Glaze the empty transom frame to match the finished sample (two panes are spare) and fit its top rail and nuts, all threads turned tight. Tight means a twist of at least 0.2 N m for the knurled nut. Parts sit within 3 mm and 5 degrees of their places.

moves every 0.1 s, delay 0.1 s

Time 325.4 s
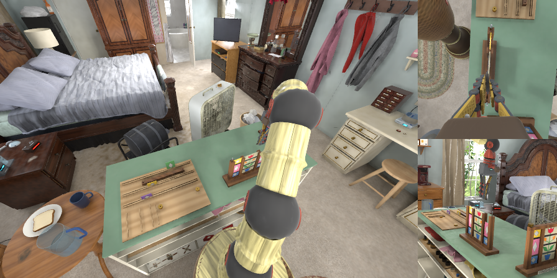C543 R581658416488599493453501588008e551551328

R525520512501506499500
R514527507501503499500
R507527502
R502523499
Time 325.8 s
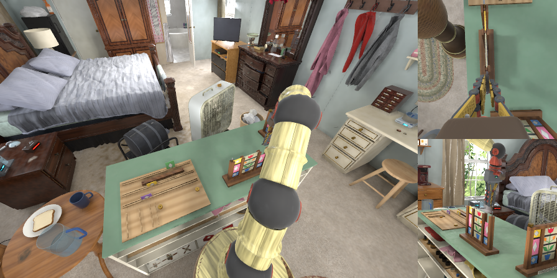C543 R590668421487599493460501591008e558558335

R500514499
R499506499500501500500
hold
hold
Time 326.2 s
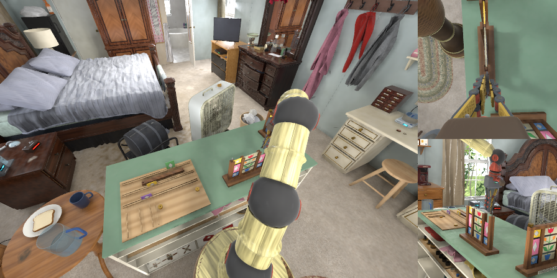C543 R590674421487599494460501592008e559561337

R500498498
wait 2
R499498497
hold
R499498497
hold
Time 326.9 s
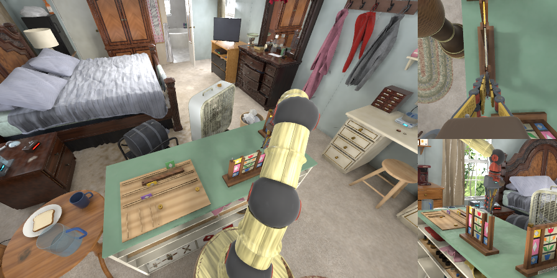C543 R590674421487599494460501592008e559561337

hold
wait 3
R500503498501500500500
R500508497
R500509497
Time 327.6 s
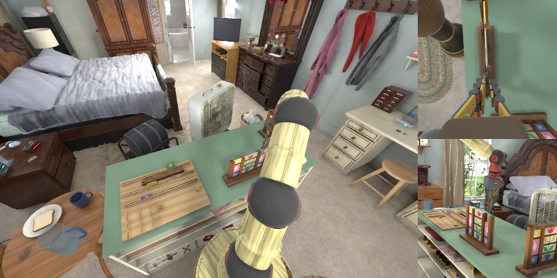C543 R590675420487599494460500592008e559561337

R500506498
R500503499
R501500499501500499500
R500500499502500495500
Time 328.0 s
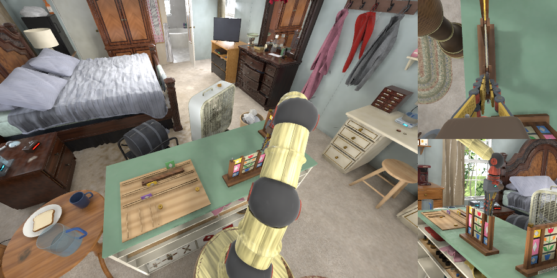C543 R590678420487599494460500592008e560562338

R499501498504500492500
R499502498504500491500
R499503497504500492500
R499508498502500495500
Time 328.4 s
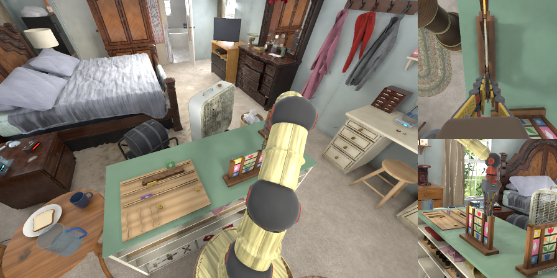C543 R590679420498600499460500592008e557560336

R499512498
R500517498
R500518498
R499515498
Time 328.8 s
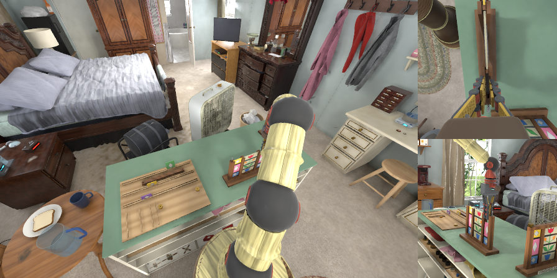C543 R590686420501600500460500592008e556561336

R499510498
R500504498
hold
hold
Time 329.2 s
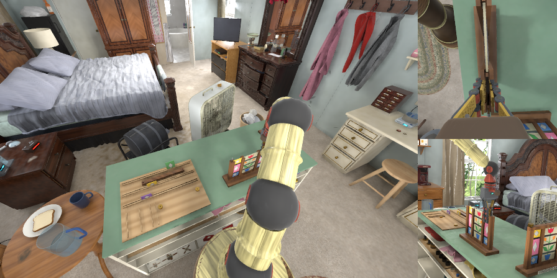C543 R590690420501600500460500592008e556563338

R500498498500500500516
hold
hold
hold
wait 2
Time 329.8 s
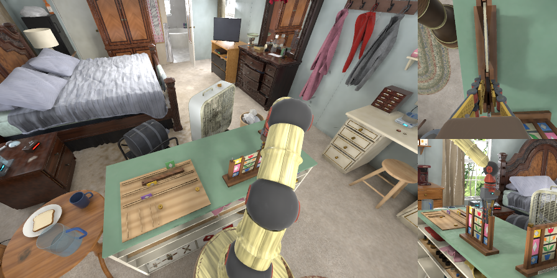C543 R590690420501600500460500592018e556563338

hold
hold
R499493499
R499487499
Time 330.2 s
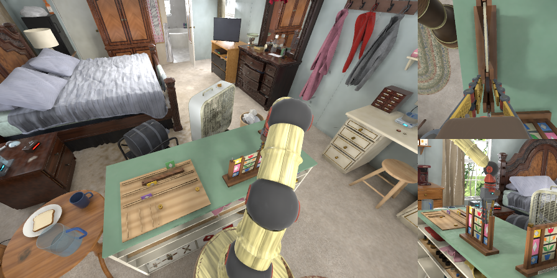C543 R590690420501600500460500592024e556563338

R500476499
R500467498
R500455498
R499448498
